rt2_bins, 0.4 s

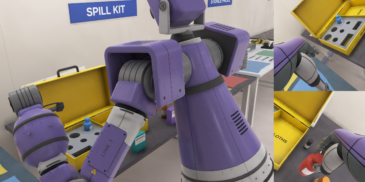R 435 -310 177, 0 1 -100, 100 1 0, 22, tips 15 28 124, 24 65 125, 7 66 125, -10 43 56. L 355 340 213, 0 0 -100, -91 42 0, 96, tips 15 12 123, 21 -106 124, 4 -106 125, -13 -107 122. Base. Camera -368 647 649, 65 -68 -35, -73 -68 -4

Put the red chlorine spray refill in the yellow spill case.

0 138 192 130 128 128 140 234 128 128 128 128 128 128 128 128 128 128 128 128 128 128 128 128 128 128 0 128 128 128 128 128 128 128 128 128 128 128 128 128 128 128
